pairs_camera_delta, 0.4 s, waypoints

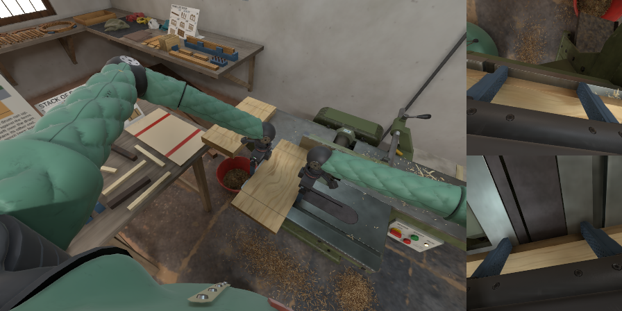R 309 148 836, 1 66 75, -59 61 -53, 109. L 123 45 924, -1 65 76, 59 -61 53, 110. Base. Head 16 49. Camera 1580, 0 -65 -76

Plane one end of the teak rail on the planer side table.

R: position x=-22 y=-5 z=-25 rotation rx=+0.8 ry=-5.5 rz=-5.3 grip=+1 | L: position x=-19 y=+23 z=-48 rotation rx=-0.5 ry=-4.3 rz=-6.0 grip=+1 | base forward=+0 left=+0 turn_left=+0.0 | head pan=-0.2 tilt=-0.1
